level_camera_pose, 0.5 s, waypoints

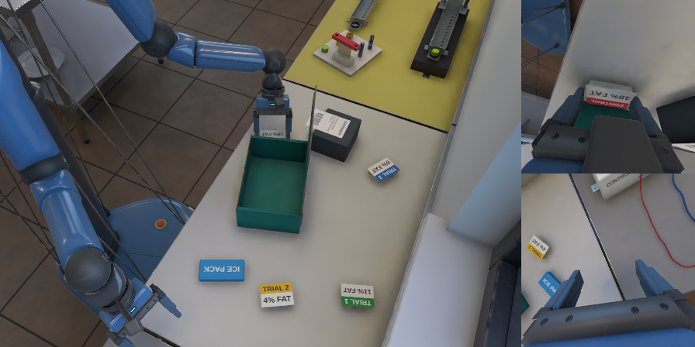R -213 931 283, 39 90 -20, -64 11 -76, 94. L 36 1035 901, 0 90 -44, 100 0 0, 84. Base. Camera 1900, 0 81 59, 100 0 0
R447733321539590480436511424094 L509759475500590456600500500084 B500500500

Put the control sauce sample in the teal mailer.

L509760475500590456600500500072
